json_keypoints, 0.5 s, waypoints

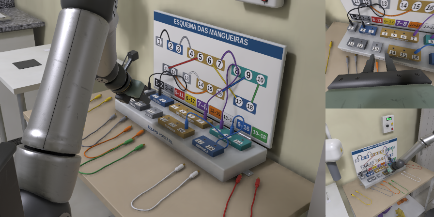R 671 -108 140, 62 -39 -68, -52 -85 1, 28. Base. Camera -427 -232 639, 90 5 -43, 6 -100 1
{"arm": {"points": [595.6, -61.8, 221.3, 683.0, -87.7, 139.6, 658.0, -128.9, 140.1]}, "base": [0.0, 0.0, 0.000]}

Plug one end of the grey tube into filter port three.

{"arm": {"points": [644.9, 29.5, 173.4, 732.6, 17.7, 88.9, 713.6, -26.6, 89.2]}, "base": [-0.1, 0.0, 0.000]}
